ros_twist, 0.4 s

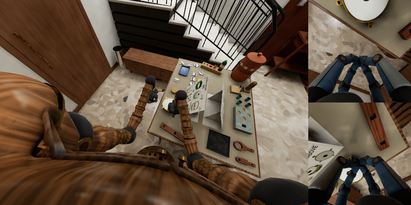R 534 -39 150, 0 1 -100, 3 100 1, 6, tips 0 -13 178, 13 -1 177, -1 12 178, -13 1 178. L 598 199 150, 0 1 -100, -31 -95 0, 6, tips 0 12 178, 13 -2 178, 1 -13 178, -12 1 178. Base. Camera 100 20 1018, 48 15 -86, 29 -96 0

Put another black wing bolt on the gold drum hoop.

right_twist: {linear: {x: -0.012, y: -0.032, z: -0.001}, angular: {x: 0.00, y: 0.00, z: 0.00}}
right_gripper: {position: 0.000}
right_thumb: {thumb_x: 0.000, thumb_y: 0.000, thumb_z: 0.000}
right_index: {index_x: 0.000, index_y: 0.000, index_z: 0.000}
right_middle: {middle_x: 0.000, middle_y: 0.000, middle_z: 0.000}
right_ring: {ring_x: 0.000, ring_y: 0.000, ring_z: 0.000}
left_twist: {linear: {x: 0.173, y: -0.149, z: -0.003}, angular: {x: 0.00, y: 0.00, z: -0.52}}
left_gripper: {position: 0.000}
left_thumb: {thumb_x: 0.000, thumb_y: 0.000, thumb_z: 0.000}
left_index: {index_x: 0.000, index_y: 0.000, index_z: 0.000}
left_middle: {middle_x: 0.000, middle_y: 0.000, middle_z: 0.000}
left_ring: {ring_x: 0.000, ring_y: 0.000, ring_z: 0.000}
cmd_vel: {linear: {x: 0.000, y: 0.000}, angular: {z: 0.000}}
